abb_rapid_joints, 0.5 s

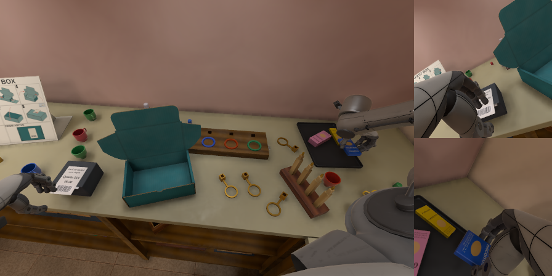R joints 49 97 -97 96 62 -63 140, 387 -787 86, 1 0 -100, -36 -93 0, 48, tips 13 17 134, 25 82 136, 7 82 135, -12 82 131. L joints 23 84 -53 134 20 -41 72, 530 303 169, 15 -13 -98, -95 25 -18, 36, tips 14 -25 134, 25 -76 135, 6 -77 135, -12 -77 131. Torso joints 774. Base. Head -22 46. Camera 129 -31 674, 64 -26 -72, -37 -93 0
T_ROB_R: MoveAbsJ [49.1,97.4,-97.4,95.7,61.7,-62.8,139.8], vmax, fine, tool0;
T_ROB_R: g_MoveTo 48.4;
T_ROB_R: Set_thumb [13.1,17.3,134.0];
T_ROB_R: Set_index [24.6,81.7,135.6];
T_ROB_R: Set_middle [6.5,82.1,135.0];
T_ROB_R: Set_ring [-11.5,81.9,131.3];
T_ROB_L: MoveAbsJ [23.5,84.0,-52.7,134.5,20.2,-40.9,71.5], vmax, fine, tool0;
T_ROB_L: g_MoveTo 35.5;
T_ROB_L: Set_thumb [14.3,-24.8,134.3];
T_ROB_L: Set_index [24.9,-76.2,135.1];
T_ROB_L: Set_middle [6.1,-76.8,134.9];
T_ROB_L: Set_ring [-11.6,-77.3,131.5];
Set_torso [774.1];
Set_base [0.0,0.0,0.0];
Set_head [-22.0,45.9];

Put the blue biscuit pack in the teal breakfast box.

T_ROB_R: MoveAbsJ [51.4,99.9,-94.5,109.4,51.1,-66.1,136.3], vmax, fine, tool0;
T_ROB_R: g_MoveTo 33.6;
T_ROB_R: Set_thumb [13.1,32.3,132.0];
T_ROB_R: Set_index [24.0,74.2,134.4];
T_ROB_R: Set_middle [6.5,78.0,134.2];
T_ROB_R: Set_ring [-11.5,79.1,130.6];
T_ROB_L: g_MoveTo 35.6;
T_ROB_L: Set_thumb [14.0,-24.2,133.5];
T_ROB_L: Set_middle [6.1,-77.4,134.7];
Set_base [0.0,-0.2,0.0];
